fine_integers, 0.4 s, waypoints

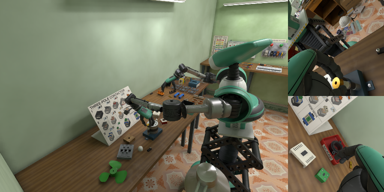R 493 -169 1008, 1 0 -100, 94 34 0, 88, tips 15 -5 125, 24 98 125, 7 98 126, -10 40 66, -21 39 59. L 508 238 916, -3 -18 -98, 100 2 -4, 17, tips 19 -29 123, 24 -57 123, 6 -66 126, -10 -43 56, -22 -41 51. Base. Camera 112 1028 1578, 42 -79 -44, -89 -45 -4
49324,-16886,100768,17991,25673,-1,8787,1520,-454,12481,2360,9846,12526,669,9820,12564,-974,4002,6602,-2141,3925,5941,50752,23759,91606,21143,21673,-2379,1735,1896,-2898,12340,2384,-5667,12289,579,-6600,12613,-994,-4306,5626,-2193,-4146,5107,0,0,0

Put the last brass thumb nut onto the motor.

49310,-16976,100765,17993,25677,16,8817,1478,-536,12488,2365,9850,12524,672,9803,12564,-976,4006,6617,-2092,3952,5856,50740,23335,91675,21104,21700,-2423,2962,1500,-2520,12461,2331,-6953,12561,579,-6891,12535,-989,-4070,6474,-2093,-3946,5607,-1,-3,-3
